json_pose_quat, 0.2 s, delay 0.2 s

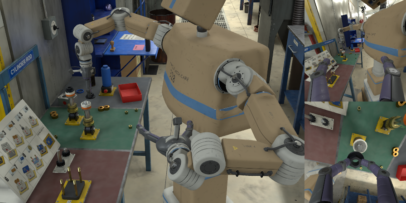R 328 -538 256, 0 1 -100, -30 -95 -1, 23, tips 0 -19 145, 0 20 146. L 280 256 485, -22 -97 -7, -97 23 -6, 126, tips 0 75 146, 0 -74 147. Base. Camera 641 1046 1013, -34 -82 -46, -92 39 -3
{"right": {"position": [0.328, -0.538, 0.256], "rotation": [0.003, -0.988, 0.152, 0.000], "gripper": 0.023, "thumb": [0.000, -0.019, 0.145], "index": [0.000, 0.020, 0.146]}, "left": {"position": [0.280, 0.256, 0.485], "rotation": [0.521, 0.440, -0.584, 0.440], "gripper": 0.126, "thumb": [0.000, 0.075, 0.146], "index": [0.000, -0.074, 0.147]}, "base": [0.000, 0.000, 0.000]}

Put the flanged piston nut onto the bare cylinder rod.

{"right": {"position": [0.324, -0.547, 0.261], "rotation": [0.000, -0.988, 0.157, 0.004], "gripper": 0.008, "thumb": [0.000, 0.011, 0.129], "index": [0.000, -0.023, 0.120]}, "left": {"position": [0.281, 0.257, 0.484], "rotation": [0.521, 0.440, -0.585, 0.440]}}
